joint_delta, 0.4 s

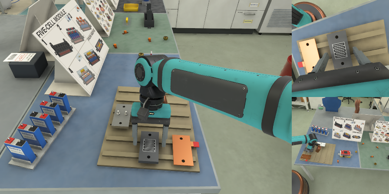R joints 62 0 108 12 87 37, 350 -437 33, 6 34 -94, 98 -19 0, 77. Base. Camera 424 -61 541, -12 -75 -65, -99 14 2

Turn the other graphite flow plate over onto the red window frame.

R500500500500500500469 B500500500
